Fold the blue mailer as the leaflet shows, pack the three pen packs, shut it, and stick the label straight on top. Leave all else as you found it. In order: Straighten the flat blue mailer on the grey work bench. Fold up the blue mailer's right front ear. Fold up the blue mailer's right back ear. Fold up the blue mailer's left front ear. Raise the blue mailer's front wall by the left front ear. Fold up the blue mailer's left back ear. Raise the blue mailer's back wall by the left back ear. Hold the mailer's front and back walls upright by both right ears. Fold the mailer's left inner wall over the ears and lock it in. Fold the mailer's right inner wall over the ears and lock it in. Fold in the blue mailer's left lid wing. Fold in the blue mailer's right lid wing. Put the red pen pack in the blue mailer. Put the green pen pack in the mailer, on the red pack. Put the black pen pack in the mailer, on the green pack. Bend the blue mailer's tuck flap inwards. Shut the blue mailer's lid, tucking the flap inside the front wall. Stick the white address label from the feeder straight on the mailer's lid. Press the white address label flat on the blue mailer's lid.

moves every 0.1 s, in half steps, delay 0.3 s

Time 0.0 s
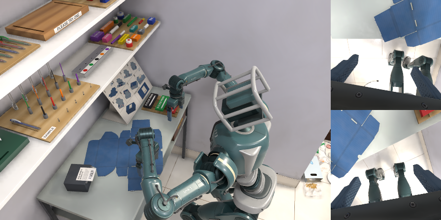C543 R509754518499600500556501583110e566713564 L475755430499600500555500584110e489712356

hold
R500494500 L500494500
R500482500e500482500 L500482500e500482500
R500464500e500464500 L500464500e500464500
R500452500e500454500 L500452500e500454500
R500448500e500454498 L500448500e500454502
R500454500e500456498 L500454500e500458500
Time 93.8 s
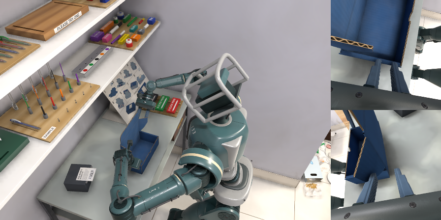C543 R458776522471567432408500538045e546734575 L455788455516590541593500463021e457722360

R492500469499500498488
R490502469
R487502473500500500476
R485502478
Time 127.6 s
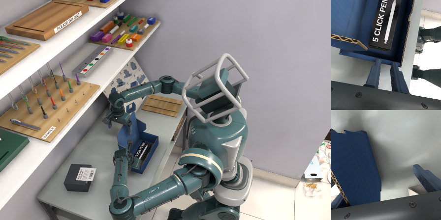C543 R433760494495600501408495538110e497717534 L455788455516590541593500463021e457722360

R539520485500500500500e511506523
R539518485501500504500
R535524484504500509500
R530534488506500515500
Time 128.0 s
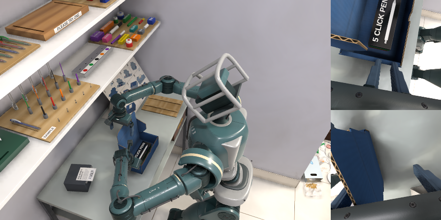C543 R439763492495600502408495538110e498718538 L455788455516590541593501463021e457722360

R520548492511500522500
R509556496513500527500 L499524498496500500500
R498564501512500532500
R486554503511500534500
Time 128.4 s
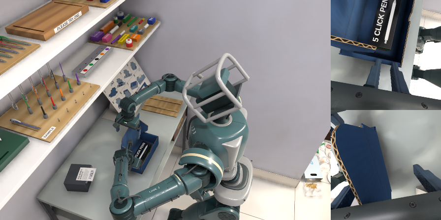C543 R446764489486599505409485538110e501719542 L455788455515590541593501463021e457722360

R477542507511500534500
R473538508512498530500
R479526506507498519500
hold
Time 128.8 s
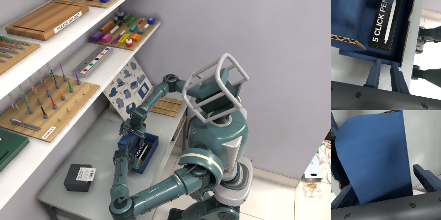C543 R446774489464592515415461535110e502723545 L455788455516590541593501463021e457722360

hold
hold
R519476493497500493490
R541446484495500487460e499464503
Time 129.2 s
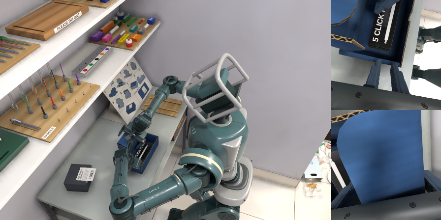C543 R443778490454587519420450533110e503725545 L455788455516590541593500463021e457722360

R543428483493500483460 Le497504508
R535422486493500481460
R522416491492500480467
R511418496492500480500
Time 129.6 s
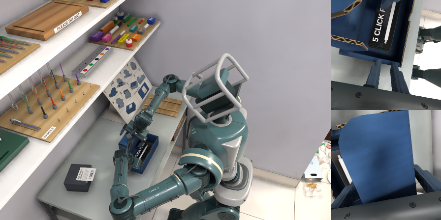C543 R448771488459590516417456534097e503719546 L455788455516590541593500463021e457722360

R493422503493500481500
R476434509493500481500
R453470518496500484500
R444508522498500488500
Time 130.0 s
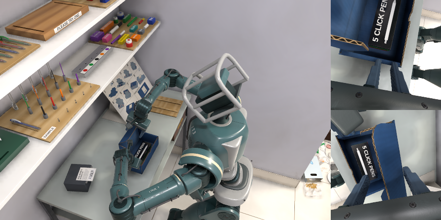C543 R453752486472595511412470536061e502710544 L455788455516590541593500463021e457722360

R466536513497500493500
R500550500497500497500
R519556493499500498500
R524552491
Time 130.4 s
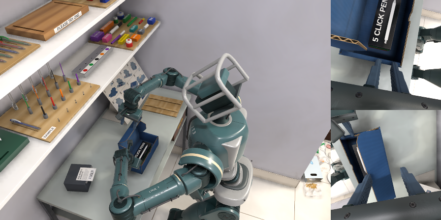C543 R444748490483598507409481537060e500710541 L455788455516590541593500463021e457722360

R530546488
R535544486501500502500
R534544487501500504500
R532544488502500506500
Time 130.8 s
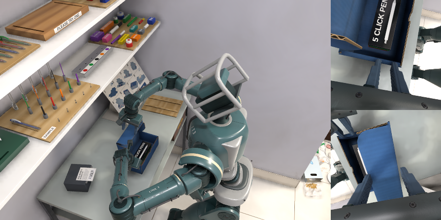C543 R449758488484599506409483537060e501716543 L455788455516590541593500463021e457722360

R528546489504500509500
R526550490504500511500
R522552489504500511500
R522556489504500511500e503522503
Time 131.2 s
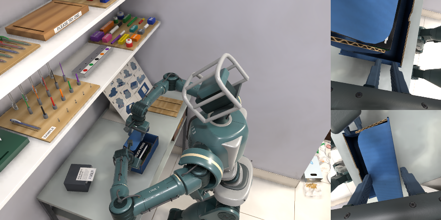C543 R457768484479598508410478537060e502721545 L455788455516590541593500463021e457722360

R518562491504500509500e503524501
R514566492501500502500e501528497
R518558491495500487500
R525546488488500470490
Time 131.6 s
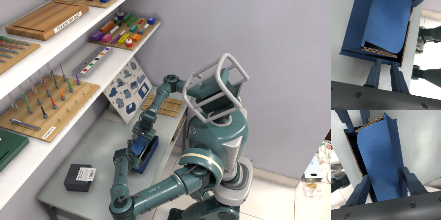C543 R461775483469594512413466536066e503724545 L455788455515590541593501463021e457722360

R527532487485500461491
R529518487483500462490
R527516487485498467485
R520514492491500476475
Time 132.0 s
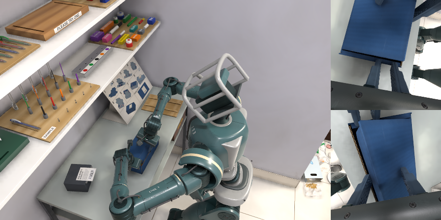C543 R465784481476596510411474537057e503729545 L455788455516590541593500463021e457722360

R515514494493500483500
R513514495496500489490
R509512496497500493500
R504510499
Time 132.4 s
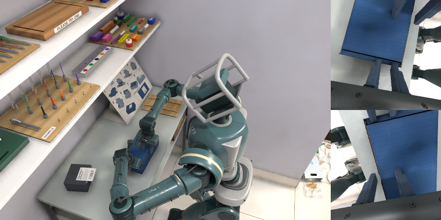C543 R470787479496600502408495538029e504732545 L455788455516590541593500463021e457722360

R499508498
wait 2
R497484510499510498516 L491488493498500507505
R495464521499520498500 L482458486501500514500
R495466530500530500500 L472450483507500523500
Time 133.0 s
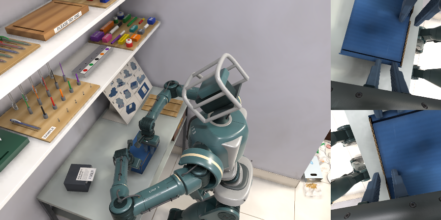C543 R472788478499600500407499538024e504733545 L455788455516590541593500463021e457722360

R496482534500534500500 L466464474508498531500
R494494534500536500500 L464478473511496534500
R496496534500536500500 L464480473512496536500
R496496534500536500500 L464480473511496534500
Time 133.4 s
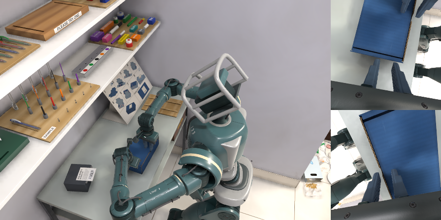C543 R471783483500600500415500553024e506731549 L450781452504590543592513463026e460719354

R496496534500536500500e517492521 L465478475511496534500
R494498534499536498500 L465480475511496534500
R495496532500534500500 L466484473511496534500
R495496532500536500500 L466488473511496534500
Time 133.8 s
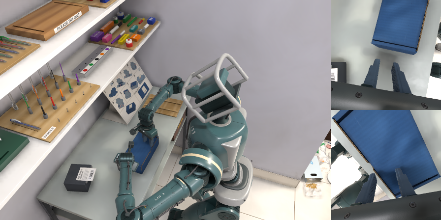C543 R470781490500600500432500574040e510730554 L443776446480584551586539468026e468719344

R496496534500536500500 L464490473511498534500
R494496534500536500500 L464494473511498534500
R496496534500534500500 L466498473511496534500
R496496534500534500500 L466500473512496536500
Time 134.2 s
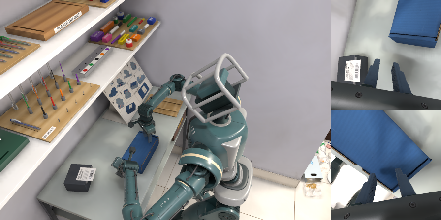C543 R469780498500600500457500590040e514730557 L434772440457569557572565476026e476720336

R496496534502536499500 L466504473512496536500
R496496534501536497500 L466506473510496537500
R496496534500534500500 L467508470510496537500
R496496534500536500500 L468510472512496536500
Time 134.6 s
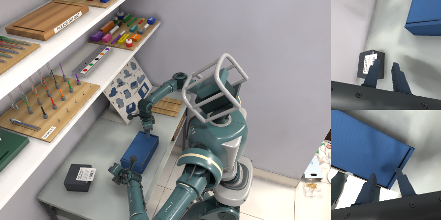C543 R468779505500600500479500598040e518729561 L428772435441553561556581483026e482723331

R495496532500536500500 L468510474511496534500
R493496533500536500500e516492513 L467514476512498536500
R496496534500534500500e516488513 L465520482511498534500
R496496534500536500500e515494511 L462542496510500526500
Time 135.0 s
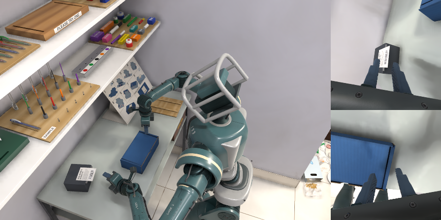C543 R468778512500600500506500600040e521729564 L421774429429532562534594491026e485727330

R495496532500534500500 L459556510507500519500
R497498520500520500500 L475540512
L491514505
hold
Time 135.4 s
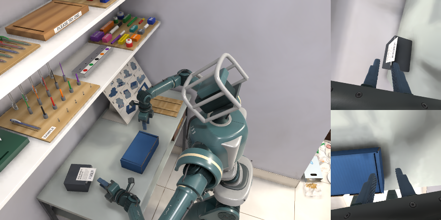C543 R467777519500600500533500595040e524728566 L413782426423511563513599498026e480735335

hold
hold
hold
R499498498 L502498499
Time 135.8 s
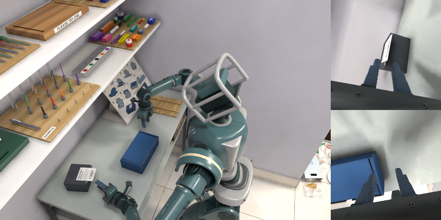C543 R467777521500600500538500593040e525728566 L411785427423509563511599499026e479737336

R501498497
hold
L500498500501500502500
hold
hold
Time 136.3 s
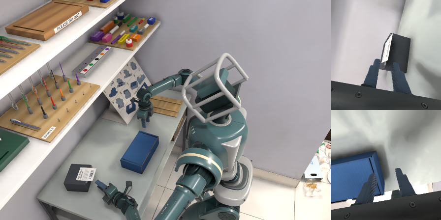C543 R467777521500600500538500593040e525728566 L411785427423509563511599499026e479736336

L484502513500500500496
L467504526e473510525
L459506533
L463504532
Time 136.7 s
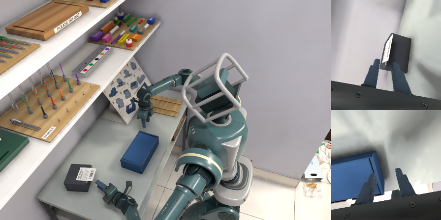C543 R467777521500600500537500593040e525728566 L410785428423508563510599499022e478737337

L472504522
L482502514
L487502511
L488502509
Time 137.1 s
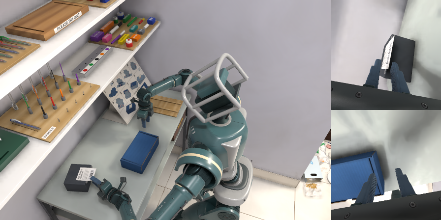C543 R467777521500600500538500593040e525728566 L402786434423508563510599499022e473740343

hold
hold
L500500500500500500478
hold
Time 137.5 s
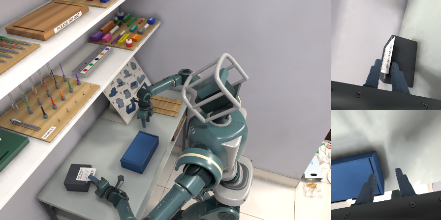C543 R467777521500600500538500593040e525728566 L400786436423508563510599499022e471741345

hold
hold
hold
hold
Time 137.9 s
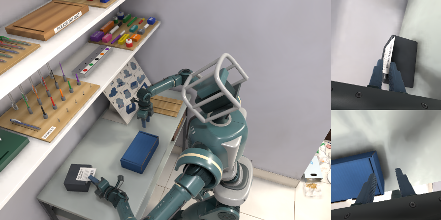C543 R467777521500600500538500593040e525728566 L400786436423508563510599499004e471741345

hold
hold
L523466493500502500500
L550436485500504500500
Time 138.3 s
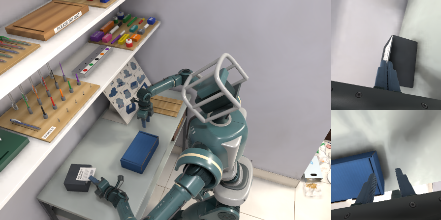C543 R467777521500600500538500593040e525728566 L400786436423508563510599499000e472741345

L580442473500508500500
L596470471500512500500
L604484470500514500500
L607486471500514500500
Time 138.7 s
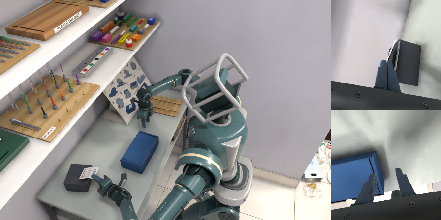C543 R467777521500600500537500593040e525728566 L409777433425508565510599499000e477735337

L606488486500514500500
L602492509500516500500
L585498546500514500500
L564504580500512500500e460540530
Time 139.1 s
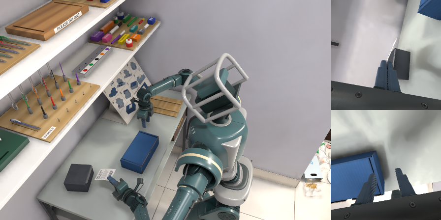C543 R467777521500600500538500593040e525728566 L432774428431509572511599498000e489727328

L550506601500512500500e440556549
L544506603500512500500
L544506603500510500500
L544506603500510500500
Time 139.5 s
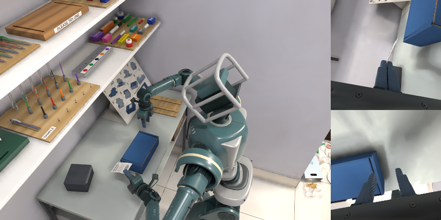C543 R467777521500600500538500593040e525728566 L447773442439509578510599497000e483733332

L544510603500508500500e445562586
L542514602500508500500
L539522599
L536528591499502498500
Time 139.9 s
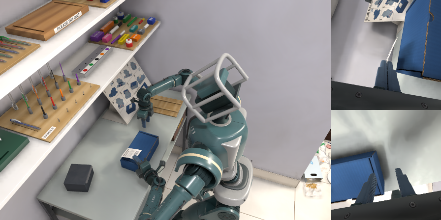C543 R467777521500600500538500593040e525728566 L457775465444508583510599497000e471748349

L522520556
L507506519
L500500500
hold
